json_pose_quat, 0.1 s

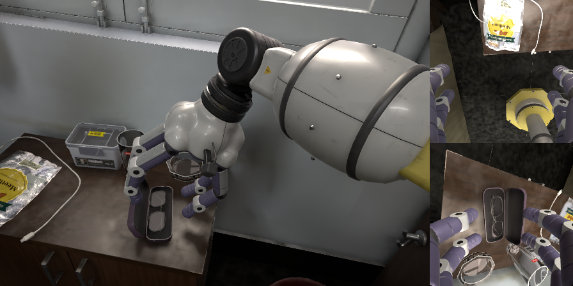R 853 -230 78, -6 43 -90, -13 89 44, 90, tips 29 -59 235, 29 57 235, -29 57 235, -29 -57 235. L 769 193 278, 0 0 -100, -21 -98 0, 202, tips 29 117 235, 29 -117 235, -29 -117 235, -29 117 235. Camera 409 -320 575, 78 -1 -62, 4 -100 7
{"right": {"position": [0.853, -0.230, 0.078], "rotation": [0.013, 0.069, -0.972, -0.225], "gripper": 0.090, "thumb": [0.029, -0.059, 0.235], "index": [0.029, 0.057, 0.235], "middle": [-0.029, 0.057, 0.235], "ring": [-0.029, -0.057, 0.235]}, "left": {"position": [0.769, 0.193, 0.278], "rotation": [0.000, 0.995, -0.104, 0.000], "gripper": 0.202, "thumb": [0.029, 0.117, 0.235], "index": [0.029, -0.117, 0.235], "middle": [-0.029, -0.117, 0.235], "ring": [-0.029, 0.117, 0.235]}}

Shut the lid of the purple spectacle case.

{"right": {"position": [0.853, -0.224, 0.080], "rotation": [0.015, 0.069, -0.973, -0.218], "gripper": 0.109, "thumb": [0.030, -0.067, 0.235], "index": [0.029, 0.068, 0.235], "middle": [-0.029, 0.067, 0.235], "ring": [-0.029, -0.067, 0.234]}, "left": {"position": [0.769, 0.194, 0.278]}}
